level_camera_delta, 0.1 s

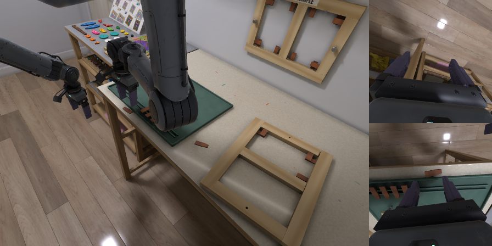R -195 532 674, 0 100 0, -77 0 64, 57. L -462 701 779, 0 100 0, -82 0 58, 94. Base. Camera 1395, 4 69 72, 100 -6 0

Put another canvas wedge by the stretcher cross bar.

R484500495500497501500 L500500500 B500500500
